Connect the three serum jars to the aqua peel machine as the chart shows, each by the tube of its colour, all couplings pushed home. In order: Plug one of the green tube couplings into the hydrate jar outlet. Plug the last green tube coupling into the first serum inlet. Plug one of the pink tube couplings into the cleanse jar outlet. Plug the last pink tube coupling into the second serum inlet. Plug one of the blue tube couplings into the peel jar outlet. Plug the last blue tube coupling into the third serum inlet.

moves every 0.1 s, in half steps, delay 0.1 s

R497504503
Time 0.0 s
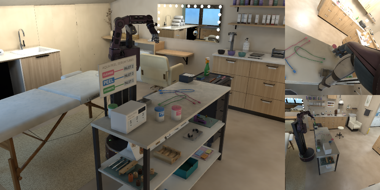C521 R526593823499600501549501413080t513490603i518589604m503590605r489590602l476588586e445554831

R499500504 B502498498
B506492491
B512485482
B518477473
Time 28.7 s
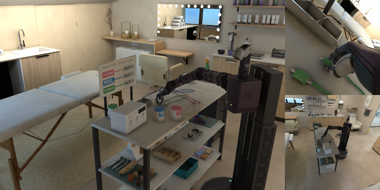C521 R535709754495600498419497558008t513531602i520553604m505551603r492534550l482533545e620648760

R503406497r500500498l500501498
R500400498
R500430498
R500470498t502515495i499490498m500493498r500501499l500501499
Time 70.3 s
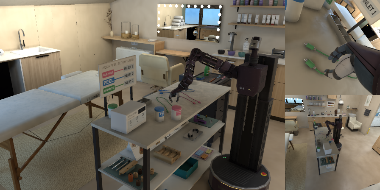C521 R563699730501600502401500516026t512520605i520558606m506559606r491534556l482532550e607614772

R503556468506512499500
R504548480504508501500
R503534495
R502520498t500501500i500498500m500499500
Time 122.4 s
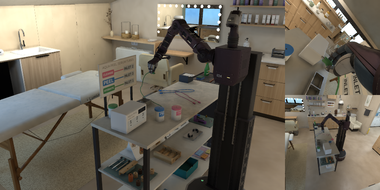C521 R511633726470593481451468419008t513530604i519553605m505549605r491535547l482535543e566550722

R417460478492472549500
R427464480493476543500e501550533
R444472486495482534500e505546532
R463482490497488522500e507538526
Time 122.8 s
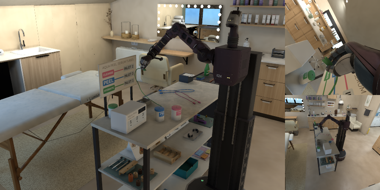C521 R498627723451583472472455415008t513530604i519553605m505549605r491535547l482535543e566559728

R483490492497496512500e503522515
Re501510506
hold
hold
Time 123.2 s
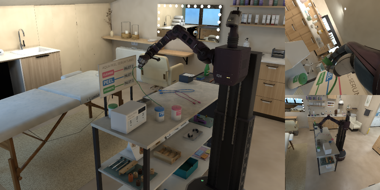C521 R495625722448580470476452415008t513530604i519553605m505549605r491535547l482535543e567561730

hold
R500500498
hold
R501506496e498512502
R501514496e498522502
R501526496e498532502
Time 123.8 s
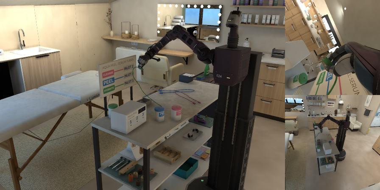C521 R495628722448580470476452415008t513530604i519553605m505549605r491535547l482535543e567563730

R500538498e496542501
R501548496e494550501
R501554496e494556501
R501554496e496556501
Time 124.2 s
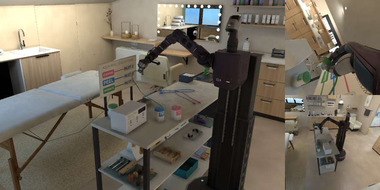C521 R495638722448580470476452415008t513530604i519553605m505549605r491535547l482535543e567571730

R500548498e498552502
R502540498e498548500
R503544497e498550500
R501546496e498552500
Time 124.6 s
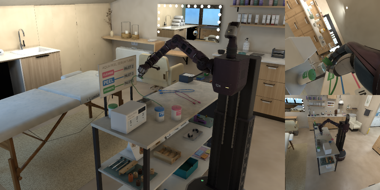C521 R495646723448580470476452415008t513530604i519553605m505549605r491535547l482535543e567581730

R501548496e498554502
R500546498e498552502
R500546498e496550501
R501542496e496548499
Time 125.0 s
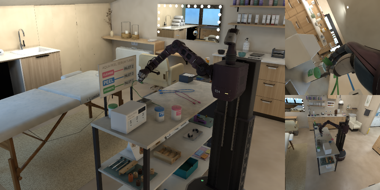C521 R495655723448580470476452415008t513530604i519553605m505549605r491535547l482535543e567590730

R501540496e498546500
R501540496e498548500
R500546498e496552499
R500548498e496554501
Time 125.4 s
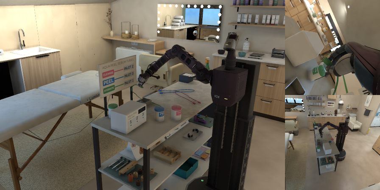C521 R495664722448580470476452415008t513530604i519553605m505549605r491535547l482535543e567599730

R501548496e498552502
R501544496e498550500
R503538497e498546500
R502528498e500540498
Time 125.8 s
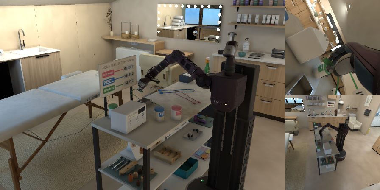C521 R495673722448580470476452415008t513530604i519553605m505549605r491535547l482535543e567608730

R500518498e498528500
hold
R501500496
hold
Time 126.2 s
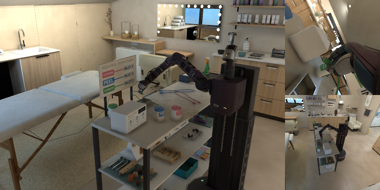C521 R495675722448580470476452415008t513530604i519553605m505549605r491535547l482535543e567611730

hold
hold
R490498492504498509500
R475494482510500519500
R453488470519500535500
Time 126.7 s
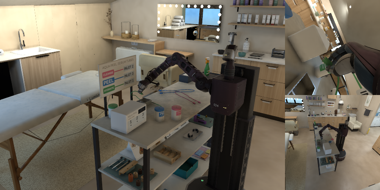C521 R493675721443577472479454414008t513530604i519553605m505549605r491535547l482535543e567611730

R437484460527500547500
R425482451531500558500
R419484448532502562500
R415486449534502562500
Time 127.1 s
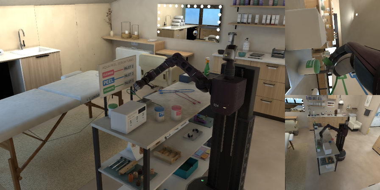C521 R478671713419557485493466406008t513530604i519553605m505549605r491535547l482535543e567615732

R414492451534502560500
R414500453532500560500
R416508453531500558500
R418512454526502551500
